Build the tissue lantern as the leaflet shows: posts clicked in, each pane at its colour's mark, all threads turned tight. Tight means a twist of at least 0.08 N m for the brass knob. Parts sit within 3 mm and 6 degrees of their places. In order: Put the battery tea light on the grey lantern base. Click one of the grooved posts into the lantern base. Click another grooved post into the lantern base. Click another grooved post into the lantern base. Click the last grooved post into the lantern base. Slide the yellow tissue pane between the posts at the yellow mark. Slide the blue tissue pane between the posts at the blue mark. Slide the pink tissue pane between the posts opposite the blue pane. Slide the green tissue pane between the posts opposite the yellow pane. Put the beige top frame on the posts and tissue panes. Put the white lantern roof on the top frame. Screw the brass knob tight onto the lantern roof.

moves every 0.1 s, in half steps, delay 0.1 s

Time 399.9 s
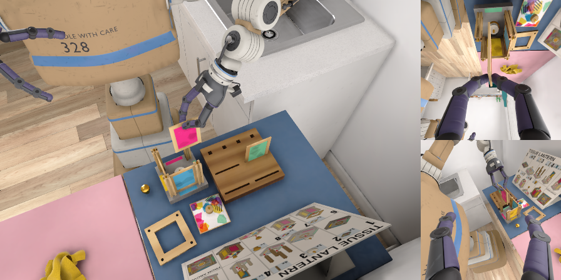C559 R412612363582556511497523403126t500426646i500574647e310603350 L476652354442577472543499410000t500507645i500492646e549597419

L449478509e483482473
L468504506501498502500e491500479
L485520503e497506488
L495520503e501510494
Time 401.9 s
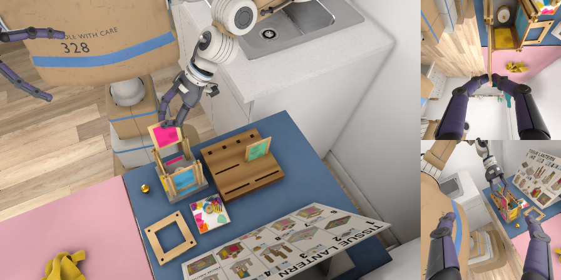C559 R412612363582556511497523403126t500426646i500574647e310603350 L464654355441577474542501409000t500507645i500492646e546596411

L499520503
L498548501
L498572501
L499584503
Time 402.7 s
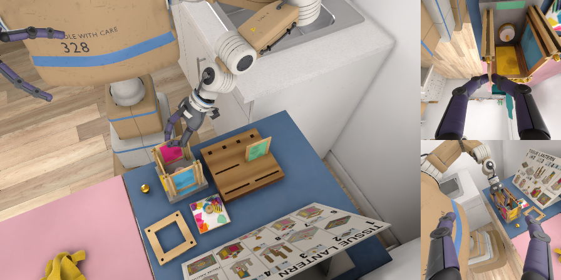C559 R412612363582556511497523403126t500426646i500574647e310603350 L464679355441577474542501409000t500507645i500492646e546608407

L499518503
hold
hold
hold
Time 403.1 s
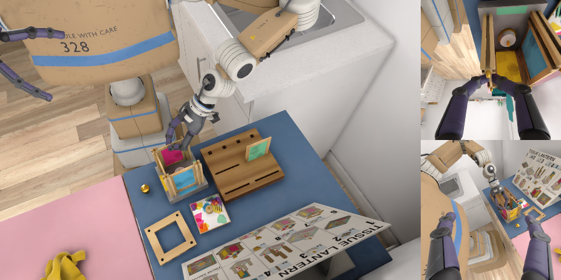C559 R412612363582556511497523403126t500426646i500574647e309603350 L464683355442577474542501409000t500507645i500492646e546611406

Lt500491496i500514494
Lt500497499i500505498
L499498503t500501500i500499500
Lt500503500i500497500
Lt500505500i500495500
Lt500508500i500493500
hold
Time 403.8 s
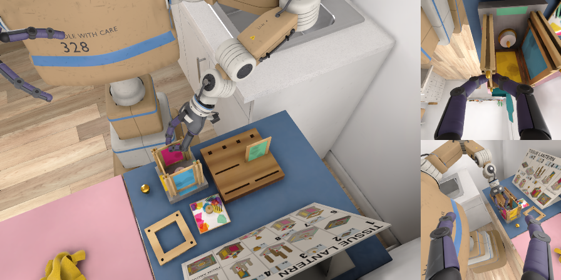C559 R412612363582556511497523403126t500426646i500574647e309603350 L464683355442577474542501409007t500511646i500488646e546611406

Li500497500
hold
hold
L498494501
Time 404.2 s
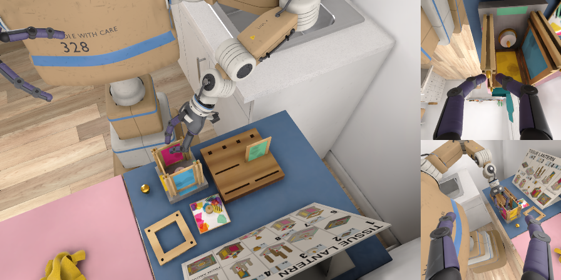C559 R412612363582556511497523403126t500426646i500574647e309603350 L464683355442577474542501409017t500517646i500484646e546611406

L501476502
L504456502
L519444504501500497500
L539446506503500493500
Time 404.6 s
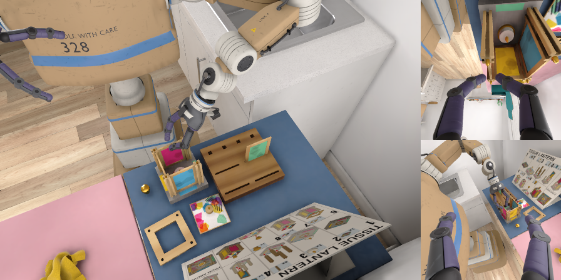C559 R412612363582556511497523403126t500426646i500574647e309603350 L465677355442577474542501409017t500517646i500484646e546609408

L566466507505502490500
L588492507506502487500
L601504509507500486500e515490538
L604508509506500484500e507490529
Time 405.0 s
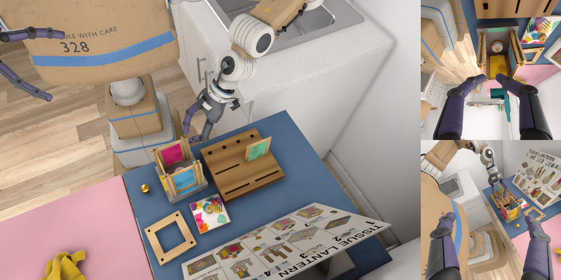C559 R412612363582556511497523403126t500426646i500574647e309603350 L481672356448582477542501409017t500517646i500484646e550604415

L604510509506502484500e506492524
L601510509506502484500
L601512509508502483500
L601512509508502483500
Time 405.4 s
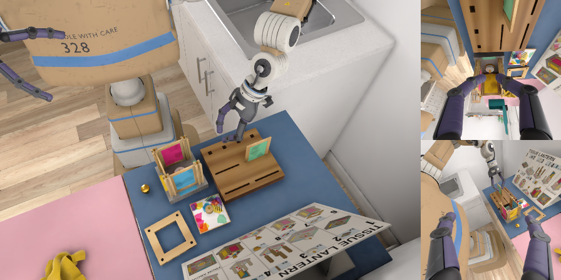C559 R412612363582556511497523403126t500426646i500574647e310603350 L504674358457588481541500409017t500517646i500484646e552603422

L595510507505500482500
L584510508505500485500
L558516508504500488500
L527520504
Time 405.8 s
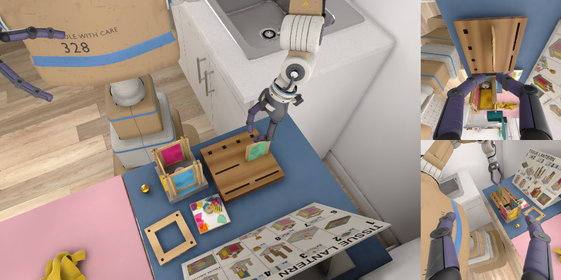C559 R412612363582556511497523403126t500426646i500574647e310603350 L524677359466593485541500409017t500517646i500484646e552602424

L510514501
L504508502
L501502502
L499500503
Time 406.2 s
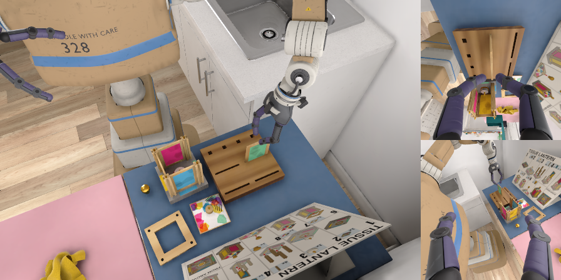C559 R412612363582556511497523403126t500426646i500574647e310603350 L526681359468594486541500409017t500517646i500484646e552603423

hold
hold
hold
L502514499502502499500
L503528498503502498500
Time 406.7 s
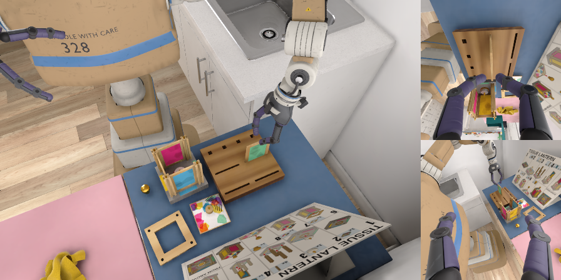C559 R412612363582556511497523403126t500426646i500574647e310603350 L527681359468594486540500409017t500517646i500484646e552603423

L502530499
L498520501
L498508504
hold
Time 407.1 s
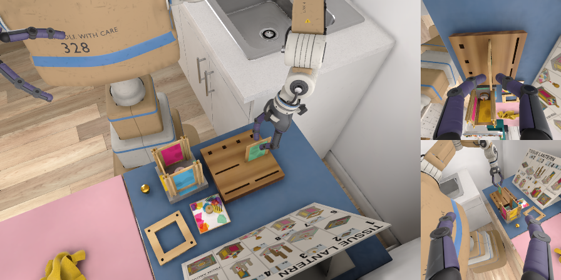C559 R412612363582556511497523403126t500426646i500574647e310603350 L527687359469594488540501408017t500517646i500484646e552605421

L498498501
Lt500496500i500504500
hold
Lt500496500i500504500
Lt500496500i500505500
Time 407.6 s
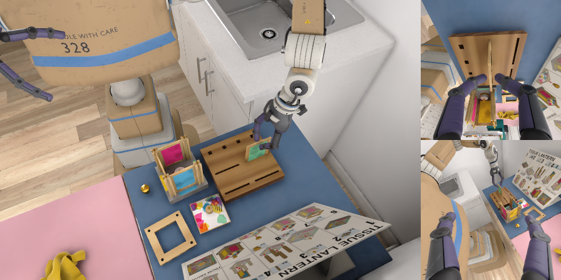C559 R412612363582556511497523403126t500426646i500574647e310603350 L527688359469594487540501408012t500514646i500486646e552606421

Lt500496500
Lt500496500i500505500
Lt500496500i500505500
Lt500500501i500501500
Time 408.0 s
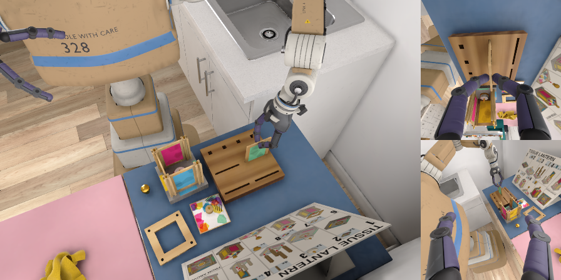C559 R412612363582556511497523403126t500426646i500574647e310603350 L527688359469594487540501408002t500510646i500491647e552606421

Lt500496498i500507497
Lt500491495i500514493
Lt500487493i500519490
Li500518491
Li500518491
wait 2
L498478501e496482498
L497456502e496474500
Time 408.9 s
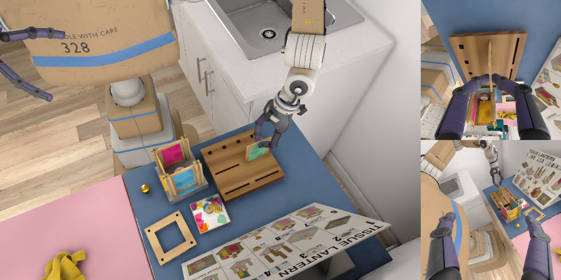C559 R412612363582556511497523403126t500426646i500574647e310603350 L527688359469594487540501408000t500508645i500492646e552606421

L495438503499498498500
L494430502500494500500
L484434501500488500500
L473444499500478500500
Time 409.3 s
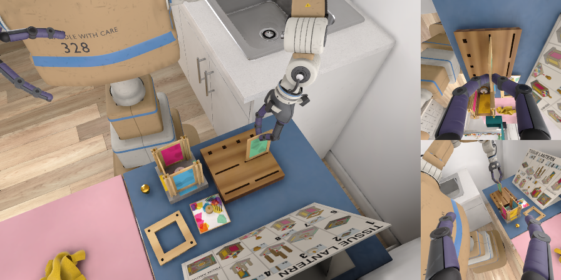C559 R412612363582556511497523403126t500426646i500574647e310603350 L527676359469594486542500409000t500508645i500492646e551600423

L466460496500470500500
L462472496500466500500
L460478497500466500500
L457478497501464502500
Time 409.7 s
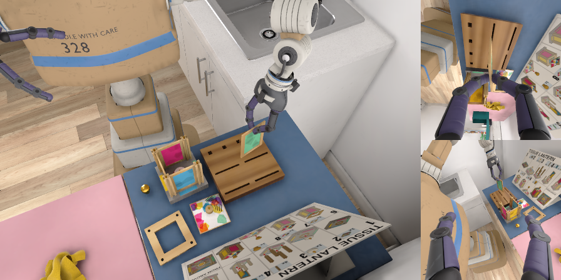C559 R412612363582556511497523403126t500426646i500574647e310603350 L521667358473594480560500420000t500508645i500492646e551598425

L457478497499464503500
L459480496498464501500
L459480496500464500500
L457478497501464502500
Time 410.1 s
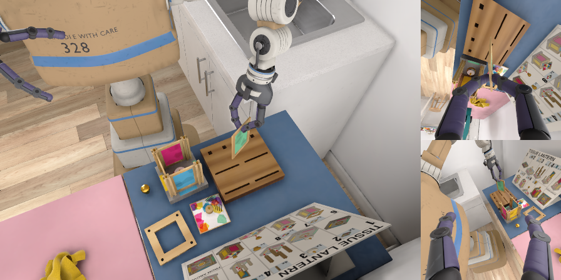C559 R412612363582556511497523403126t500426646i500574647e310603350 L511663356480594472581500441000t500508645i500492646e550595422

L459478496501466502500
L459478496500464500500e478468469
L460478497498464501500e472464468
L458478498498464501500e468460469
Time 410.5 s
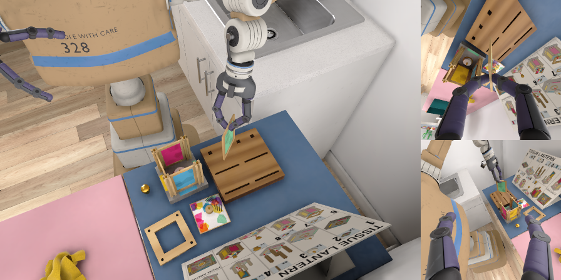C559 R412612363582556511497523403126t500426646i500574647e310603350 L504659355487594469592500462000t500508645i500492646e547591418

L459478496500464500500e461454466
L459480496501464502500e453454464
L459480496501464502500e449454466
L460478497498464501500e444452469
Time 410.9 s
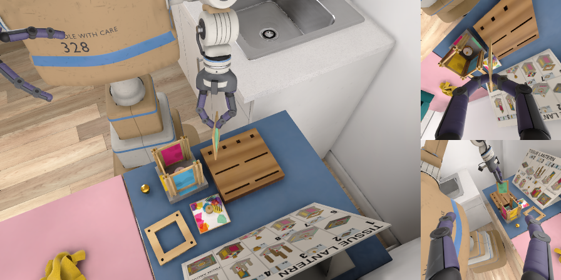C559 R412612363582556511497523403126t500426646i500574647e310603350 L495655354496594466599500488000t500508645i500492646e538581411

L459478496498464501500e440454470
L459480496500464500500e437458472
L459480496500464500500e433458477
L462478496498466501500e435466478
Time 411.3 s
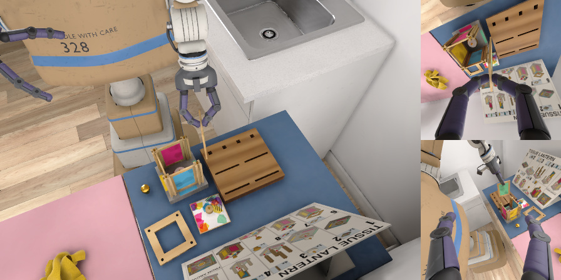C559 R412612363582556511497523403126t500426646i500574647e310603350 L487651352505594466599500515000t500508645i500492646e525570405

L465480497498466501500e441474479
L469484496501470502500e444478484
L480496499501482502500e460486490
L491508501498492501500e478496493
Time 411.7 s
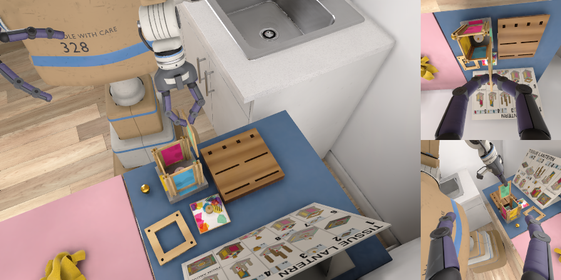C559 R412612363582556511497523403126t500426646i500574647e310603350 L479647351513594468592500539000t500508645i500492646e512564401

L499510503498496501500e488502493
L499506503500498500500
L499504503
hold
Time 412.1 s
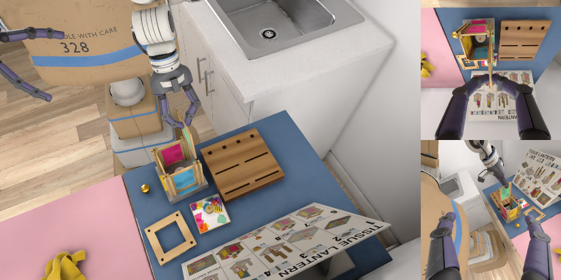C559 R412612363582556511497523403126t500426646i500574647e310603350 L477649351515594469590500543000t500508645i500492646e509563400

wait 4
L502498503
hold
L502498503500498500500
hold
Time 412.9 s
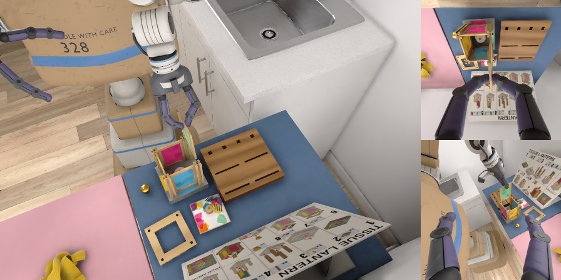C559 R412612363582556511497523403126t500426646i500574647e310603350 L477650351515594469590500543000t500508645i500492646e509563400

hold
L503506501499502503500
L507512500499502506500
L507508500499502506500
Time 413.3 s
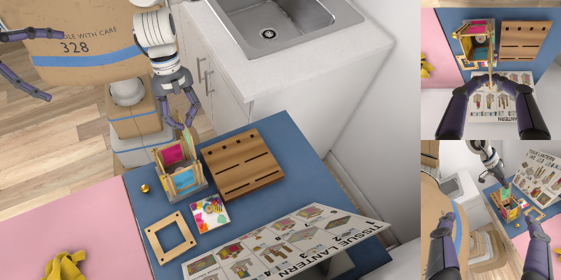C559 R411612363582556511497523403126t500426646i500574647e310603350 L478651350514594469590501543000t500508645i500492646e510563399

hold
L499502503
L499504503
L499508503
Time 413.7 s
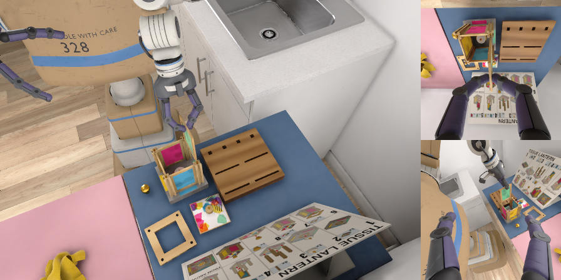C559 R412612363582556511497523403126t500426646i500574647e310603350 L478652350512594468590503543000t500508645i500492646e512565399

L499508503
L501504502
hold
hold
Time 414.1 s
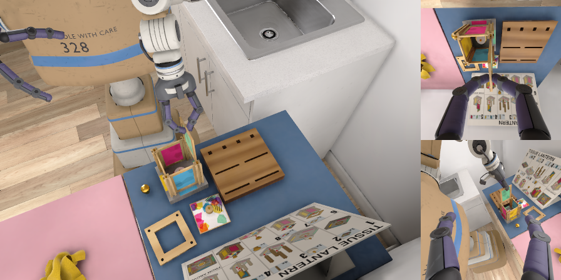C559 R412612363582556511497523403126t500426646i500574647e310603350 L478654350512594469590503543000t500508645i500492646e512566398

L500498504
hold
L501502502
L501520502
L499544503
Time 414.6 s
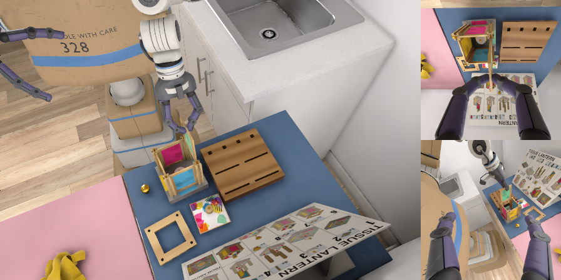C559 R412612363582556511497523403126t500426646i500574647e310603350 L478655350512594468590503543000t500508645i500492646e512566398

L500568504
L502586503
L501584502e491550456
L499578503e488548460
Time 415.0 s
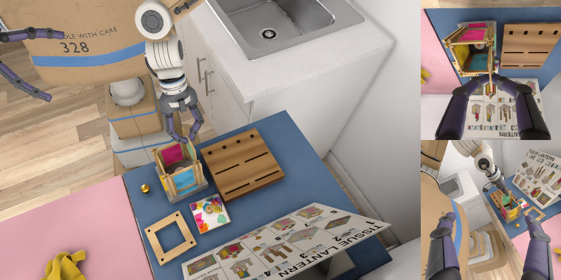C559 R412612363582556511497523403126t500426646i500574647e310603350 L478669350512594469590503543000t500508645i500492646e512574390

L500558504e493540471
L499536503
L501516502
hold
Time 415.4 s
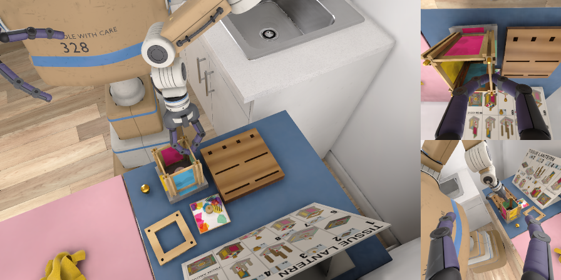C559 R412612363582556511497523403126t500426646i500574647e310603350 L478682350512594469590503543000t500508645i500492646e510582384

L502500503
hold
Lt500492497i500514494
Lt500497499i500505498
L501498502t500501500i500499500
Lt500503500i500497500
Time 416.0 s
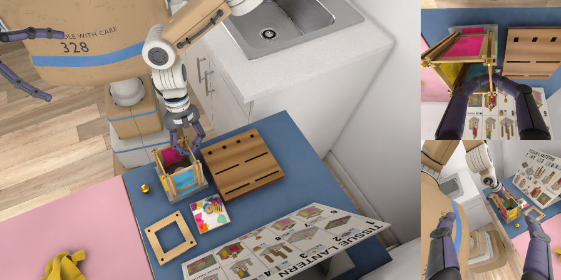C559 R412612363582556511497523403126t500426646i500574647e310603350 L478683350512594468590503543000t500508645i500492646e510582384

Lt500505500i500495500
Lt500508500i500493500
L500496504t500506500
hold
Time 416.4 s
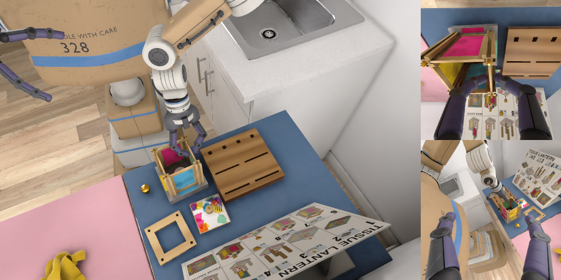C559 R412612363582556511497524403126t500426646i500574647e310603350 L478683350512594468590503543012t500515645i500486646e510582384

hold
hold
L501494502t500507500i500493500
L501480502t500519500i500481500
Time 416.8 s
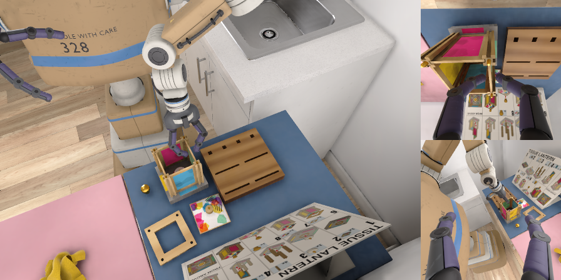C559 R412612363582556511497523403126t500426646i500574647e310603350 L478682350512594468590503543017t500517645i500483646e510582384

L500462500t500530500i500470500
L498450494499498498500t500536500i500463500
L495446484496498498500t500534501i500462500
L488454470495498496500t500523500
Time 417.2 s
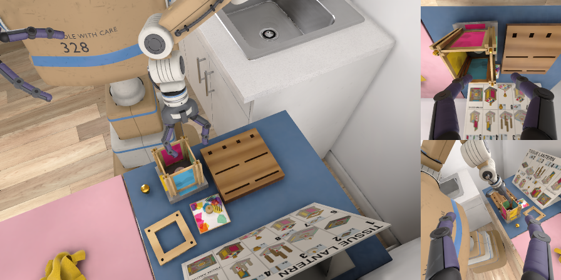C559 R412612363582556511497523403126t500426646i500574647e310603350 L478674349512594468590503544084t500552646i500451647e510578387

L483470456492498495500t500513500
L477490443490498495500t500506499e451504479
L476508434488498493500
L474522431487496492500t500500499
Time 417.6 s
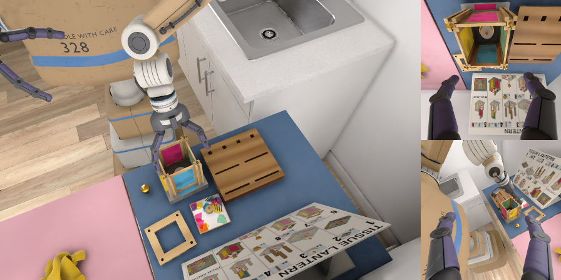C559 R412612363582556511497523403126t500426646i500574647e310603350 L474670338516591463589502545123t500570646i500431647e503576385

L473532429486496493500t500499500
L473536429486498493500
L476536430486498493500
L476536430486498493500
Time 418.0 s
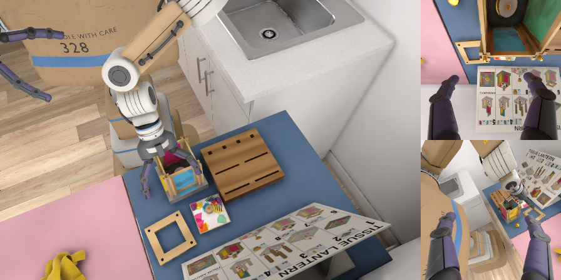C559 R411612363582556511497523403126t500426646i500574647e310603350 L468677321523587456588501547122t500570646i500431647e490584378

L476538434486498493500e451576472
L478544440487498494500e462588475
L483552452490498495500e466590481
L489558464492498495500e468588487
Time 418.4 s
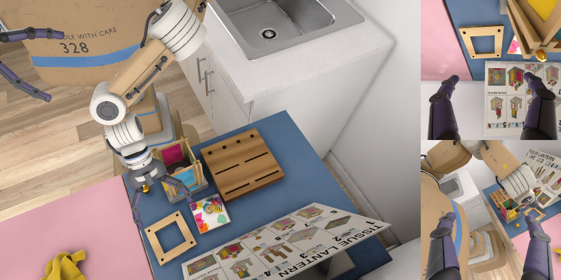C559 R411612363582556511497523403126t500426646i500574647e310603350 L463686307528582449587500549122t500570646i500431647e479599372

L490564473493498497500e472586494
L495564484494500499500e480582499
L497562492e489572502
L502550499497500499500e498562504
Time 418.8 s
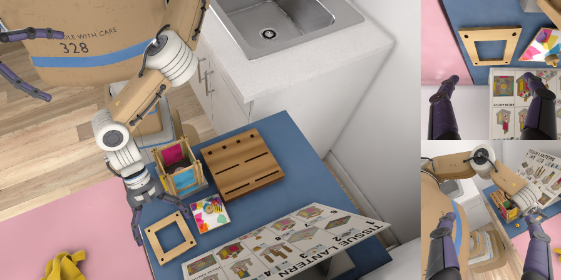C559 R411612363582556511497523403126t500426646i500574647e310603350 L461700301530579447587500550122t500570646i500431647e474616371

L502534503
L502522503
L502510503
hold
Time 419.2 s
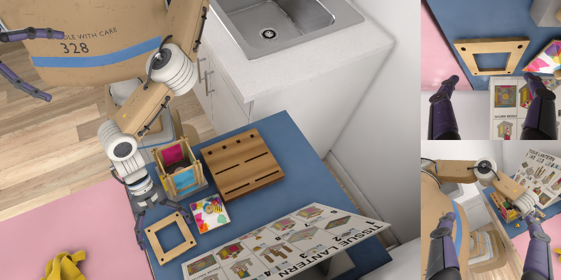C559 R411612363582556511497523403126t500426646i500574647e310603350 L461707300531579447587500550122t500570646i500431647e473625371

L500500504
hold
hold
hold
L507516503
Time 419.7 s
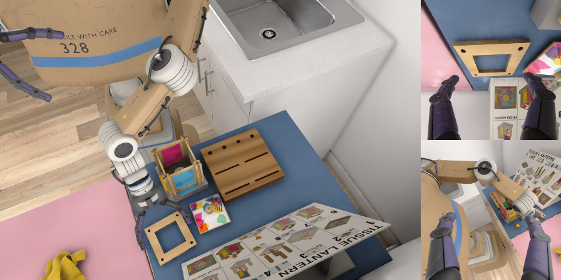C559 R411612363582556511497523403126t500426646i500574647e310603350 L461708300531579447587500550122t500570646i500431647e473626371

L510534501
L508534502e498536508
L504524502
L503510505
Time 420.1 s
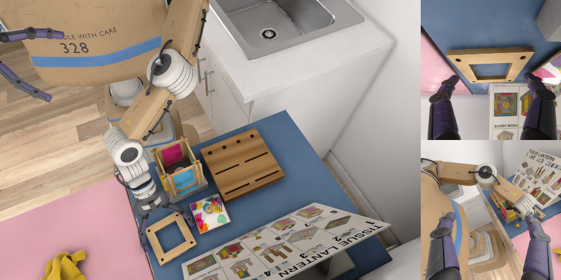C559 R411612363582556511497523403126t500426646i500574647e310603350 L462714300531579447587500550122t500570646i500431647e473631372

hold
hold
Lt500495500i500504500
hold
Li500504500
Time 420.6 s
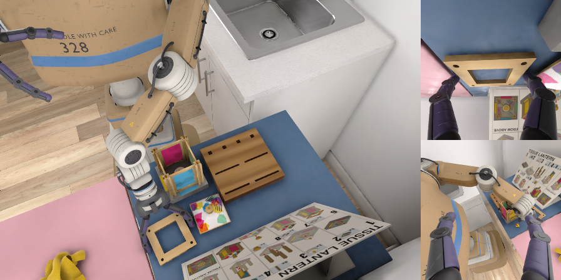C559 R411612363582556511497523403126t500426646i500574647e310603350 L462715300531579447587500550118t500567646i500433647e472632373

Lt500497500i500504500
Li500504500
Lt500498500i500504500
Lt500501500i500501500
Lt500494502i500511502
Lt500485502i500523502
Lt500479502i500532501
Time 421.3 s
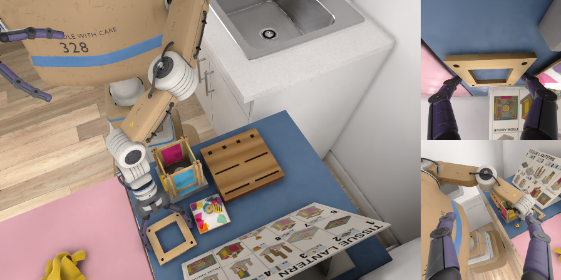C559 R411612363582556511497523403126t500426646i500574647e310603350 L462715300531579446587500550108t500563647i500438647e473632373

L502498503
Lt500479501i500532500
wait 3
L502476503
L502452503
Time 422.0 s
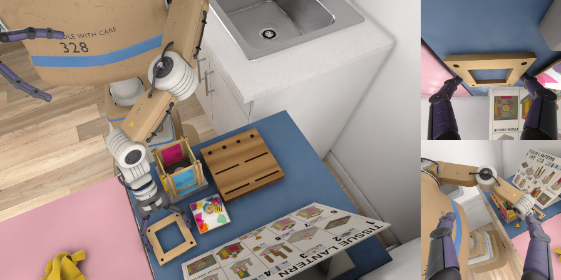C559 R411612363582556511497523403126t500426646i500574647e310603350 L462715300531579447587500550106t500562646i500439647e473632373

L502424503
L503404505
L503394505
L503392508
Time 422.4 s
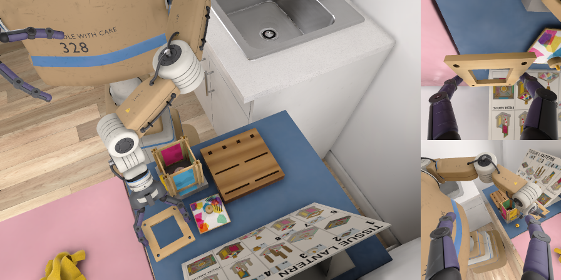C559 R412612363582556511497523403126t500426646i500574647e310603350 L462698300530579446587500550106t500562646i500439647e477622371

L504396521500500500500e514426500
L503402538501502502500e520414506
L508418564500502500500e528410513
L512438585500502500500e526414519
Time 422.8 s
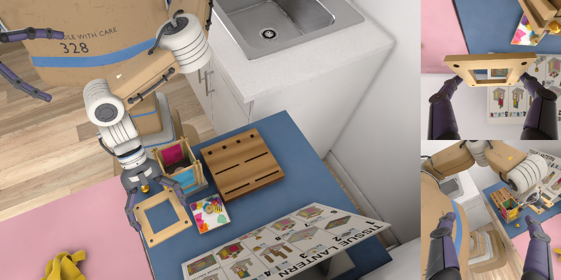C559 R411612363582556511497524403126t500426646i500574647e310603350 L462677306529579446587501548106t500562646i500439647e482606371

L514458598502502499500e521416525
L514472603502504499500e511422528
L515476607502504499500e498420534
L514482606e485424539
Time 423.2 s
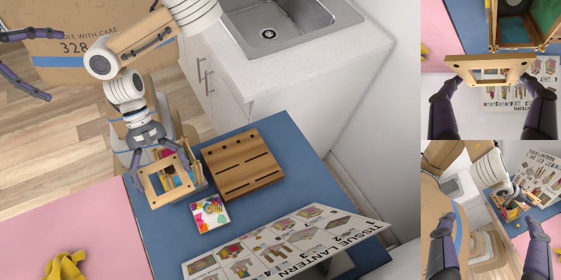C559 R412612363582556511497524403126t500426646i500574647e310603350 L465668326527578444589501545106t500562646i500439647e487587376

L510496593502502499500e472438535
L510512577e466460525
L507524548504500500500e474488507
L504528521
